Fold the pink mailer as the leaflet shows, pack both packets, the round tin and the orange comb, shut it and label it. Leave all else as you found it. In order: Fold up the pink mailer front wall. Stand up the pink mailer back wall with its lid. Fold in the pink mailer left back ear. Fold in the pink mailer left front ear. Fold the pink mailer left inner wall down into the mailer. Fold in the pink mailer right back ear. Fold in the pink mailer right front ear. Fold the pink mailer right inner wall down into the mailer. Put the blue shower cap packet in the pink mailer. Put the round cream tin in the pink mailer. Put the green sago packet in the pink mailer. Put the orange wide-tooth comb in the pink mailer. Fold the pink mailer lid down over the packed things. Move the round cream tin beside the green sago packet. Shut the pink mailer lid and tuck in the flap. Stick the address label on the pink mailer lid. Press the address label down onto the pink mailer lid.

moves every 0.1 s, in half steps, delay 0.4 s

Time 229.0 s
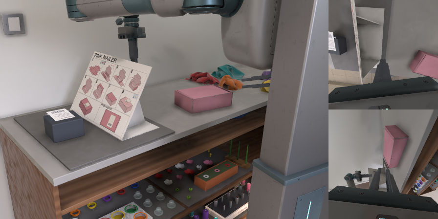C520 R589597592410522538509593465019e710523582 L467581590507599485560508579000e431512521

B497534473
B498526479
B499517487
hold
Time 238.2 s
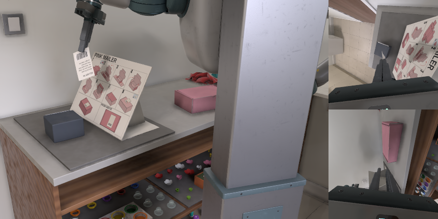C520 R581597574419522553502593465019e696523538 L421556557475593472545537582000e391483504

L610440555513550501500e559458565
L612448556513550503500e563458566
L614454558513550503500e567462568
L619462559513550503500e572468569
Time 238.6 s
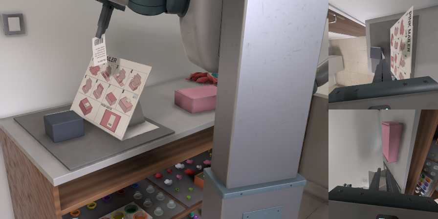C520 R581598574419522553502593465019e696523538 L438543565468594487566531569000e398472512

L621470562513550501500e576474568
L622478564513550501500
L622486564513550503500
L622496564513550503500
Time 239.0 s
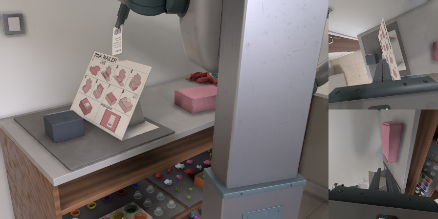C520 R581597574419522554502593464019e696523538 L456535574465594503582529550000e408464523

L622506564513550503500
L622514564513550503500e580504561
R496494501 L620522565513550503500
R482476520503494493500 L617532563513550503500
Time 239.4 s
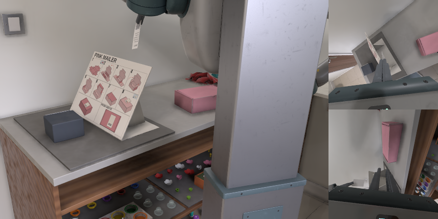C520 R581598574419522554502593464019e696523538 L476532585466592519592528527000e421460533

R467458540507488486500 L616540564513552505500
R455450557512480479500 L613550562513552505500
R450456564515474472500 L609556563513552505500
R451464568518470470500 L606564559513550505500
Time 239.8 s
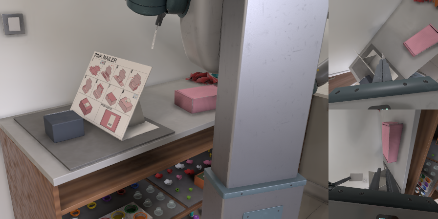C520 R581597575419522553502593464019e696523538 L495534596471590533596529503000e434461543

R453468569518468468497 L604570558513550505500
R456470571519468465500 L600576557513550505500
R458470570517470466497 L595578554513550505500
R462472563516472468500 L584578548511546506500
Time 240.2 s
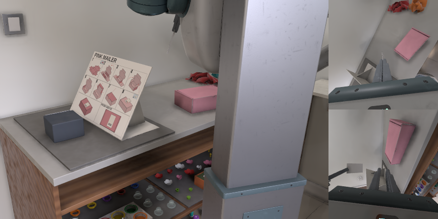C520 R574591584416529546517594471019e696519540 L514543606480586546592533478000e446466552

R467474558515474472500 L572574542511542506500
R473476557515476472497 L565574537511540506500
R478474562516476470500 L565578537511540506500
R479472568518474468500 L567588539513544505500
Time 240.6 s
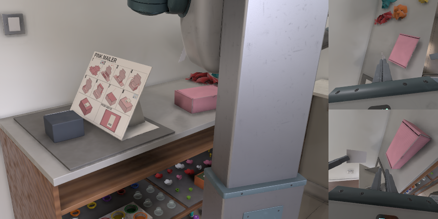C520 R568587595416541535538591485013e693514547 L530555616491583556582538457000e456475558

R487470576517474464500 L566598541513546505500
R493470581517472464497e431410560 L564606542514550507500
R502472585517472462500e444440544 L557614539514550507500
R512480585517472462495e458476533 L546612535514546507500
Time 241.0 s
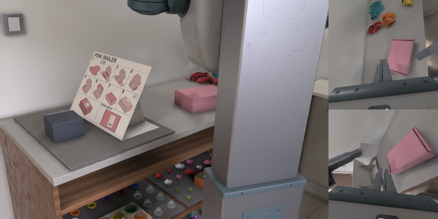C520 R563583605418551527553585499010e685502560 L542567623501579561569544442000e462484562

R524496585516472460500e465506530 L529596522511532504500
R531512581514472460500e469528529 L514572509
R532534575514472460500e462540534 L505556495
R527552568512472461500e453552540 L505546485
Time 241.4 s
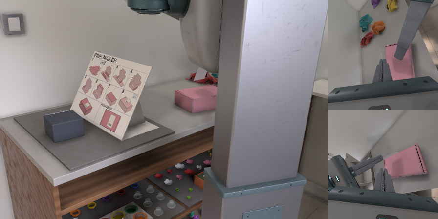C520 R562579618426564519567572516000e674487570 L553584630515575565549551429000e468496564

R516568558510472461500e440556547 L506546478
R507578552508472461500e422548555 L508542478500500500500
R495584542508472461500e408536558 L507542476
R486580532507474464500 L510542478
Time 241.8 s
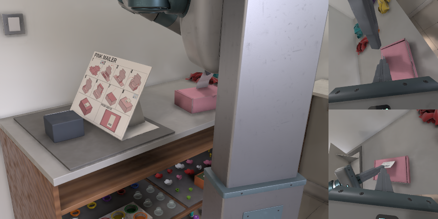C520 R567582632439578514577555533000e669489575 L556596632521573565541554427000e470507565

R488556519505482474500 L509542476
L509540476
R498508500501498494500 L511540475
L511538475
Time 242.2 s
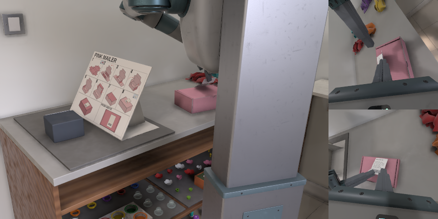C520 R568595640455589509580536548000e659496583 L557604629521573565541554427000e471513564

L508526482
hold
L501508494
R498498498
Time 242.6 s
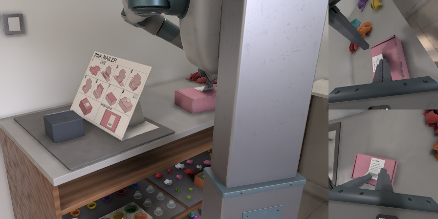C520 R567600642462592507580529553000e650498587 L559611625521573565541554427000e473519564

hold
hold
R482514494 L499502494
R454538487 L499496494
